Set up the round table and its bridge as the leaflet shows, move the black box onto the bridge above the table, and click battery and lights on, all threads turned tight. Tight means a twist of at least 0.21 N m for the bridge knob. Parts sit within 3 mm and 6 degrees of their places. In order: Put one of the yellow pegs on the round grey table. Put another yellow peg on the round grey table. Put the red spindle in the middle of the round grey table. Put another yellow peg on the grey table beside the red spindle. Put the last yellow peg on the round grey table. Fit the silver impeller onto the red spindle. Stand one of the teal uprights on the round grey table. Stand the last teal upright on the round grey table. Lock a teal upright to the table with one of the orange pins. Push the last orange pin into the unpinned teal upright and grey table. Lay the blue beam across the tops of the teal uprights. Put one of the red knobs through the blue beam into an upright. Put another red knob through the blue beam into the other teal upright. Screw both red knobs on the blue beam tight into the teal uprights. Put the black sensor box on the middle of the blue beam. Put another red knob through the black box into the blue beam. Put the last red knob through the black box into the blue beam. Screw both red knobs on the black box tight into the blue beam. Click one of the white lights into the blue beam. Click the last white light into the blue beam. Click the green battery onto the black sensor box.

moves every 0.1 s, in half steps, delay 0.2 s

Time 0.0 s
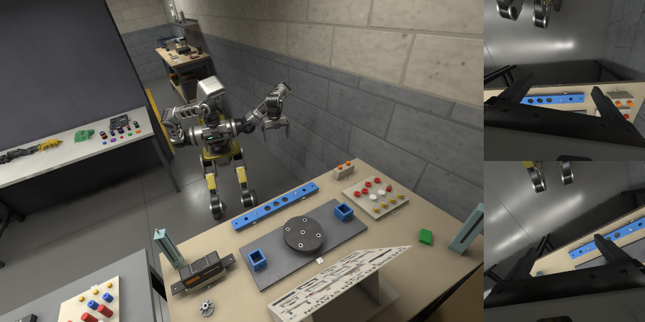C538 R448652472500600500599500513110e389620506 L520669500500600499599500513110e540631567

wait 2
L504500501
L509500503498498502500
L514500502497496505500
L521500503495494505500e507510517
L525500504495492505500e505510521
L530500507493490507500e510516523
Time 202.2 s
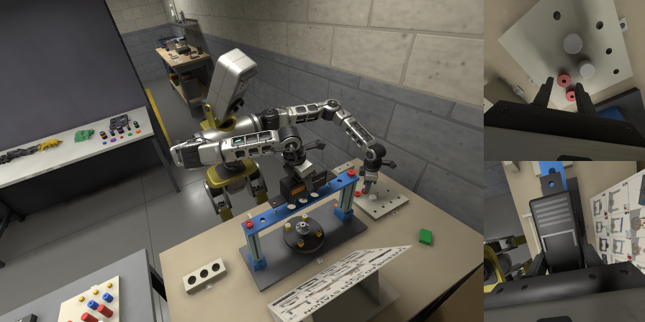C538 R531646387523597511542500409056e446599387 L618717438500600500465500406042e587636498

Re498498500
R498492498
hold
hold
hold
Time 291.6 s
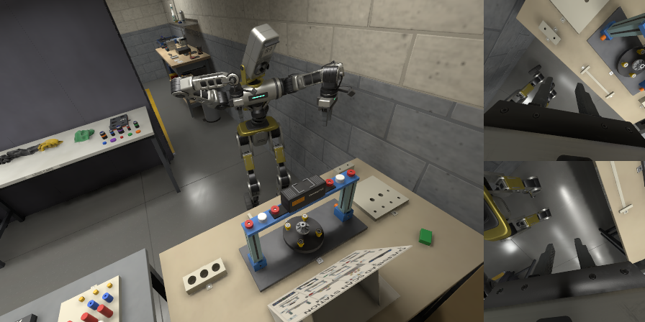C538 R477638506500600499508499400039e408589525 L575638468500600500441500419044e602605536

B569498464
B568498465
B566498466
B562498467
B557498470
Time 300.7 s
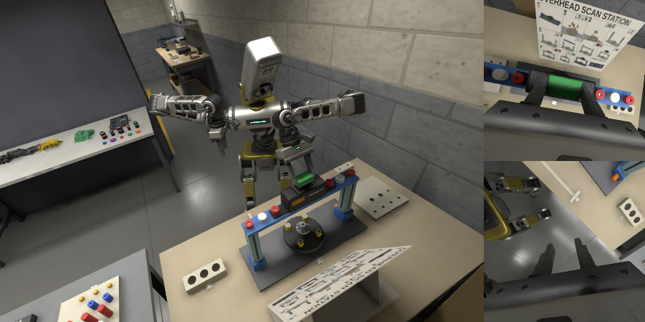C538 R458638443500600500482500402039e395589477 L530639385521587455409501459059e585602437

hold
L500502500500500502500
L496506501504498510500
L494510503508498515500
L496510501506500511500
L500510500
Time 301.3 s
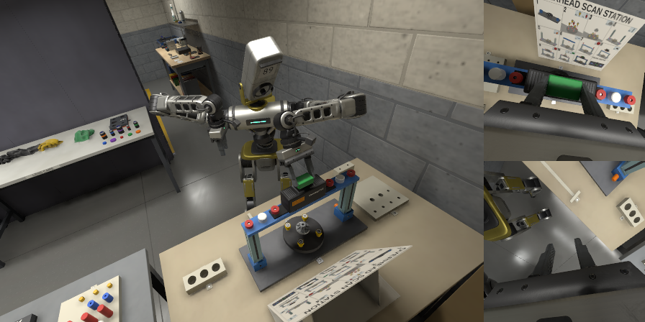C538 R458638443500600500482500402039e395589477 L530640385518588455409498459059e586603437

L504506499500500500500
L510504496
L508502497499500496500
L502502500495500493500
L500504500494500489500
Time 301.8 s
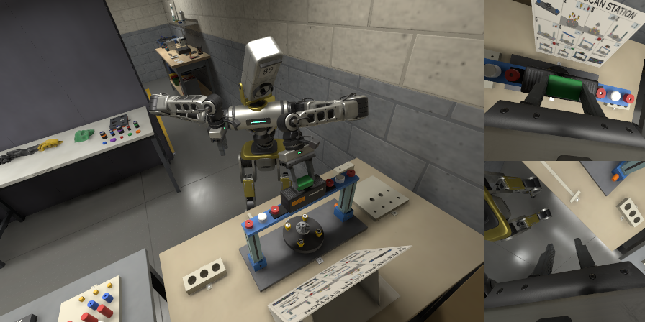C538 R458638443500600500482500402039e395589477 L531642385514590458409495458059e588605437

L500506500494500491500
L498508500497500494500
L498510502
L498514502
L498518502502500500500
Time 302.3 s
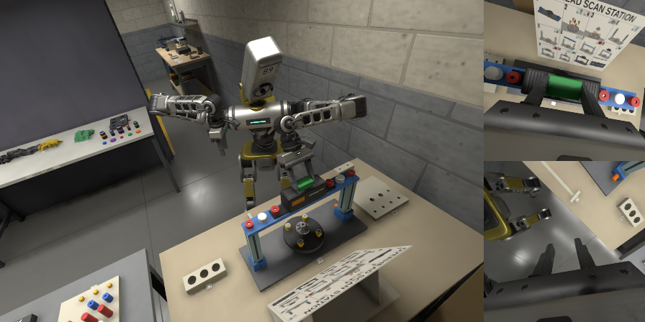C538 R458638443500600500482500402039e395589477 L530643385521587454409500458059e586604436

L498520502
L498524502
L498524500
hold
L498522500
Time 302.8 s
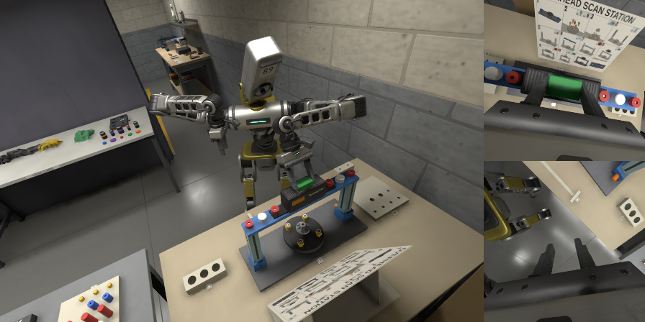C538 R458638443500600500482499402039e395589477 L530644385521586453409500458059e586604436

L498516500
L498512500
L498506500
L498502500
L498498500
hold
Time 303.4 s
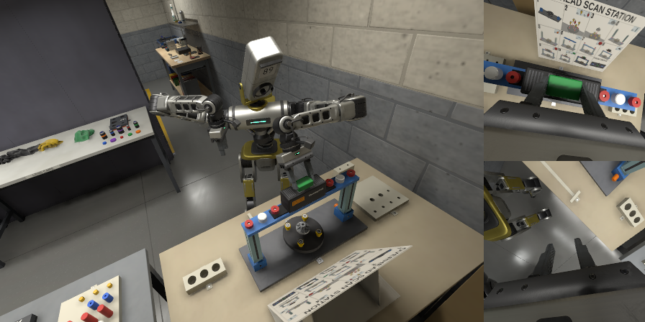C538 R458638443500600500482500402039e395589477 L530644385521586454409500458059e585605436

hold
hold
hold
L498482502
L498468502
L498474500
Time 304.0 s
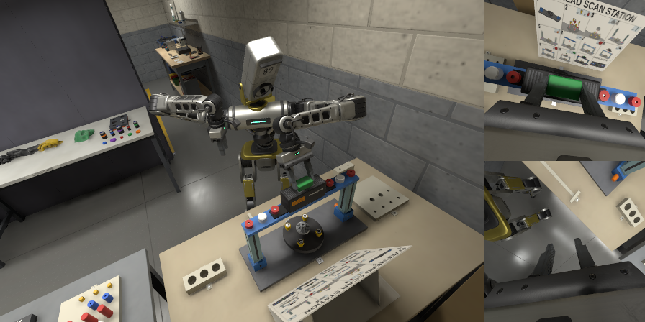C538 R458637443500600500482500402039e395589477 L530643385521587455409500458059e585604436

hold
hold
hold
hold
hold
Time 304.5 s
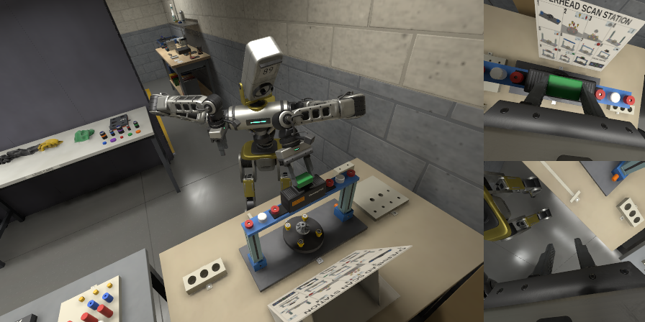C538 R458638443500600500482500402039e395589477 L530639385521587455409500458059e585603437

L502500502
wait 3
L500500500
L500504500503500506500
L498510500508500513500e513504504
L498514500508500513500
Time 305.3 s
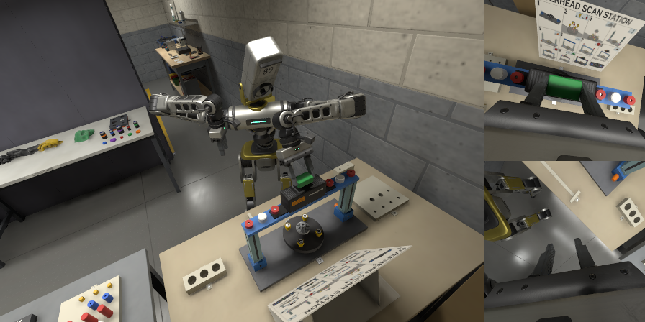C538 R458638443500600500482500402039e395589477 L530639385521587455409500458059e585603437

L500512500503500508500
L500510500
L506504497
L508502497
L506502497497500494500
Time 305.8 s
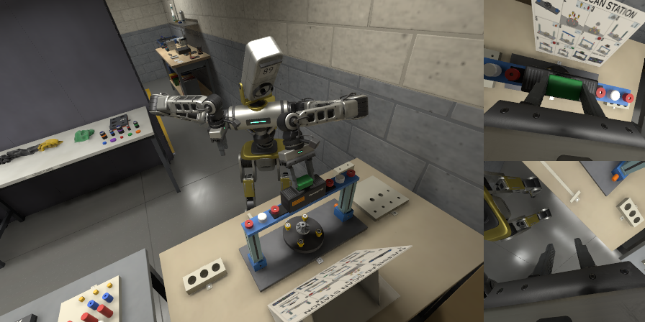C538 R458638443500600500482500402039e395589477 L530642385514590458409495458059e587605437

L502504500494500489500
L502506502494500489500
L500508502496500490500
L500508500
L500508502
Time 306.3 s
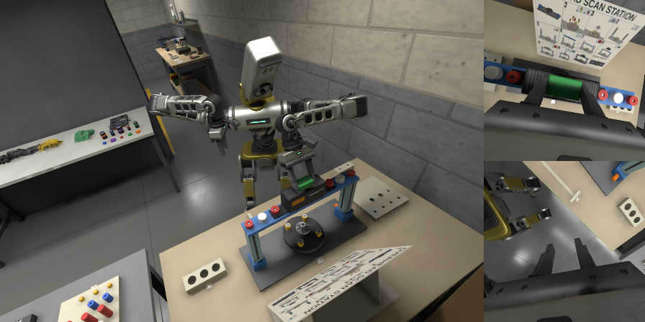C538 R458638443500600500482500402039e395589477 L531643385518588456409498459059e587604437

L498508502
hold
hold
L500500500500500500500
hold
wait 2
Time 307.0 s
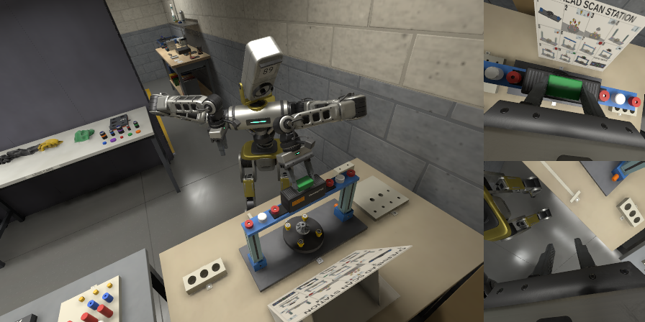C538 R458638443500600500482500402039e395589477 L530643385521586454409500458059e586604436

L500500500500500500512
hold
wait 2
L500496500
L498484502502500500500
L498472500
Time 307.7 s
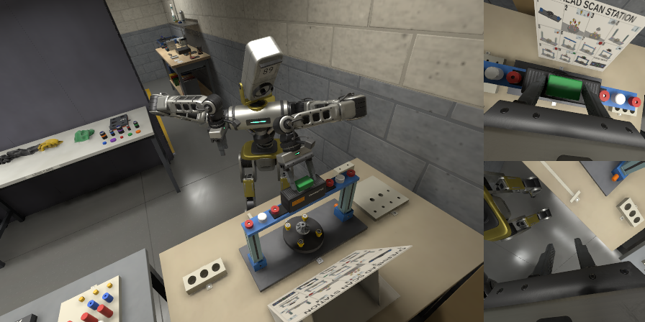C538 R458638443500600500482500402039e395589477 L530643385521586454409500458071e586604436

L501466496
L503472495
hold
hold
L500500500500500500460
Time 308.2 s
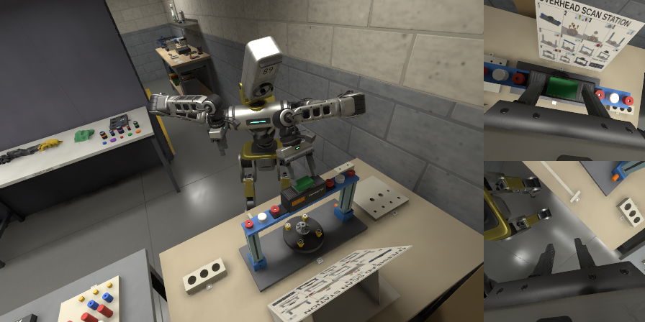C538 R458638443500600500482500402039e395589477 L531637385521587455409500458071e585602437

L500500500500500500460
L500500500500500500460
L500500500500500500460
hold
hold
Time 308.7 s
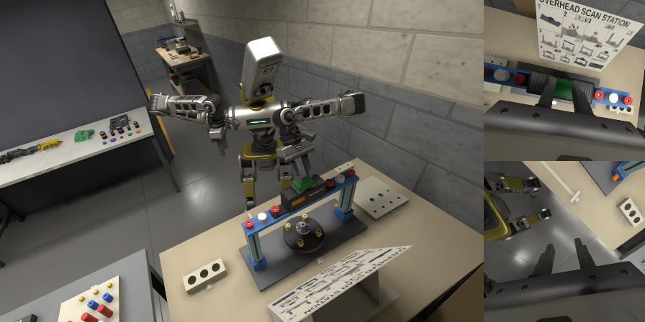C538 R458638443500600500482500402039e395589477 L531636385521587455409500458031e584602437

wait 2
L500502500
L500506500
L500510498
L500512500
L500512500
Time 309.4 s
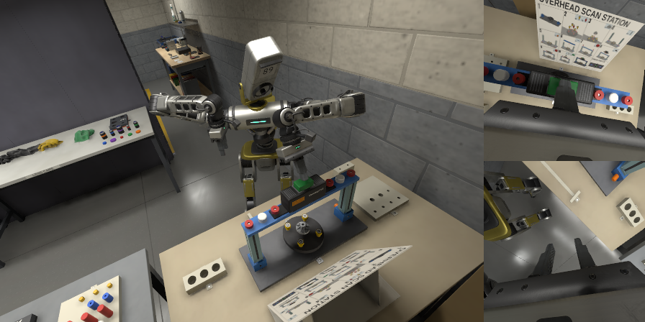C538 R458638443500600500482500402039e395589477 L531637385521587455409500458000e585602437

L500512500
L500514500
L500518500
L500522500
L502526498
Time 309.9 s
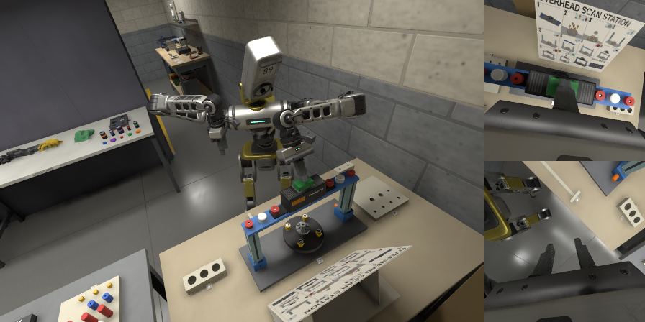C538 R458637443500600500482499402039e395589477 L531639385521586454409500458000e585603437

L502526500
hold
hold
L502520500
L502516500
L502510500
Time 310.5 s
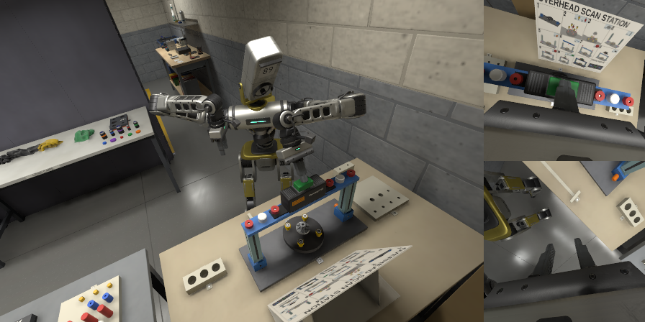C538 R458638443500600499482499402039e395589477 L531639385521586453409499458000e585603437

L502506500
L502500500
L502498500
hold
hold
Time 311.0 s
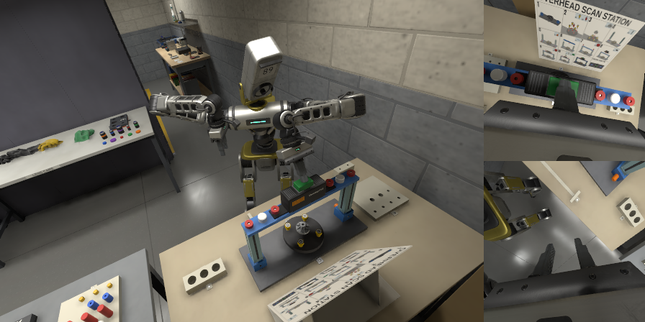C538 R458638443500600500482500402039e395589477 L531639385521587455409500458000e585603437

L498498500
hold
L500500500500500500540
L500500500500500500540
L500500500500500500540
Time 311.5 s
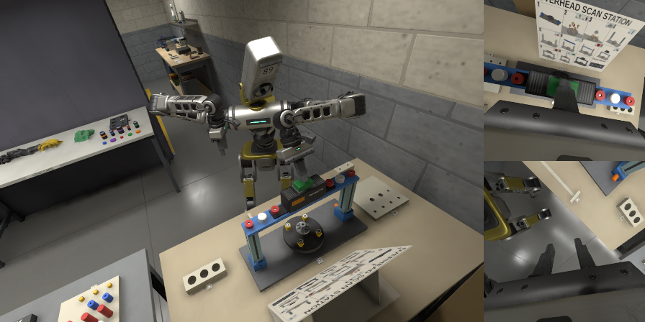C538 R458637443500600500482500402039e395589477 L531638385521587455409500458000e585603437

L500500500500500500537
hold
hold
L500494500
L500474500
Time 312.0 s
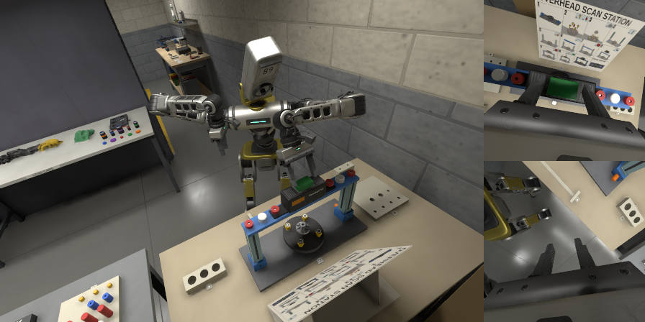C538 R458638443500600500482500402039e395589477 L531638384521587455409500458071e585603437

L500454500
L501440504e490470512
L503442520e497462521
L507464558e517460534
L509488584e531462542
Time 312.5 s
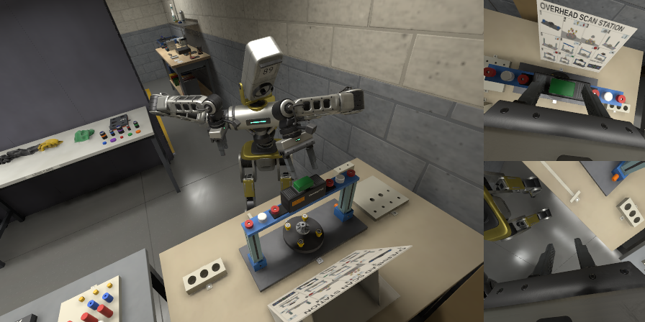C538 R458638443500600500482500402039e395589477 L531628385521587455409500458071e583599438

L510500575e528470538
L506504552e520484523
L504504524e509496509
L501502506e502500502
hold
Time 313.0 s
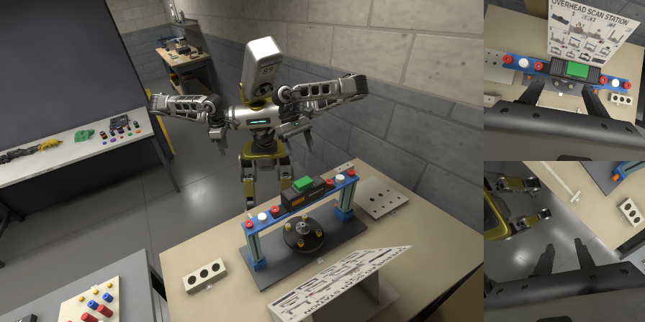C538 R458637443500600500482500402039e395589477 L533625402521587454409500459071e589591447

hold
hold
hold
hold
hold
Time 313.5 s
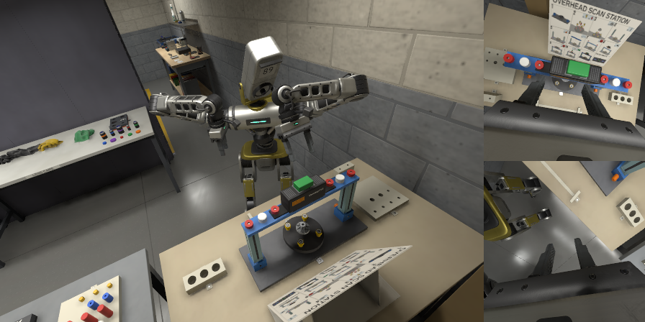C538 R458638443500600500482500402039e395589477 L533625402521587455409500458071e589590447

hold
hold
hold
hold
hold
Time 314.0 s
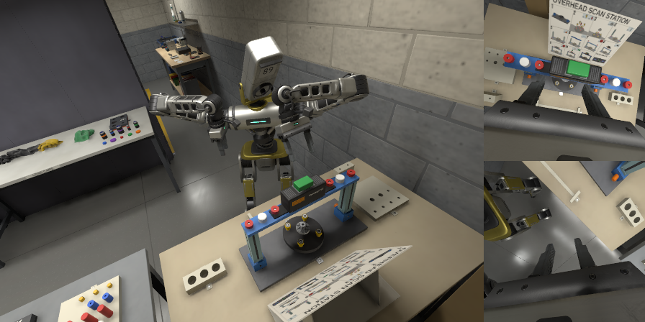C538 R458638443500600500482500402039e395589477 L533625402521587455409500458071e589591447

done
